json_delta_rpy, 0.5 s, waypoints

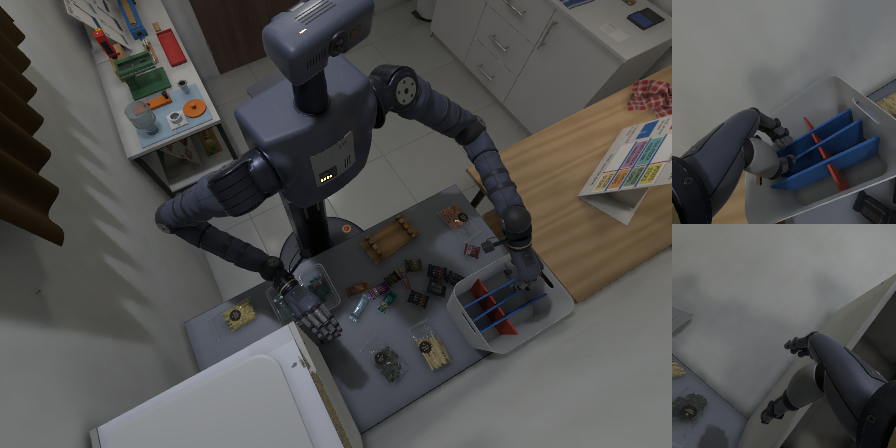R 371 -233 282, 78 4 -62, 61 13 78, 96, tips 15 -12 123, 21 106 124, 4 106 125, -13 107 122, -28 104 102. L 609 281 242, 10 -3 -99, -98 15 -10, 16, tips 15 -31 124, 24 -63 126, 6 -62 125, -10 -40 66, -21 -39 60. Base. Camera 516 -277 1274, -34 23 -91, 62 79 -3

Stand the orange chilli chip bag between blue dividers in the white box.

{"right": {"position": {"x": 0.3, "y": -0.2, "z": 0.7}, "thumb": {"thumb_x": -0.1, "thumb_y": 0.1, "thumb_z": 0.0}, "index": {"index_x": 0.0, "index_y": -0.1, "index_z": 0.0}, "ring": {"ring_x": 0.0, "ring_y": -0.1, "ring_z": 0.0}}, "left": {"position": {"x": 0.3, "y": -0.1, "z": 0.5}, "grip": 0.33, "thumb": {"thumb_x": 0.0, "thumb_y": 19.2, "thumb_z": 2.1}, "index": {"index_x": -2.0, "index_y": -21.8, "index_z": 2.6}, "middle": {"middle_x": -1.0, "middle_y": 13.6, "middle_z": -17.1}, "ring": {"ring_x": 0.0, "ring_y": 0.0, "ring_z": -0.1}, "little": {"little_x": 0.2, "little_y": 0.1, "little_z": 0.1}}}
